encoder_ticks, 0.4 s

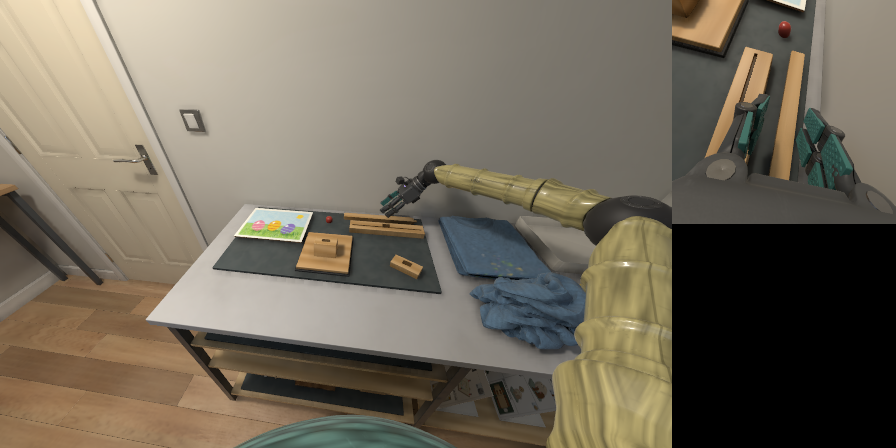R joints 102 57 69 79 135 57 -62, 892 -371 891, 23 61 -76, 93 -37 -1, 48. Torso joints 546. Base. Camera 137 -16 1409, 79 -14 -60, -17 -98 0
3204,2694,2831,2942,3582,2694,1337,48,546,0,0,2048

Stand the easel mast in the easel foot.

3180,2666,2847,2893,3603,2721,1277,49,546,0,0,2048
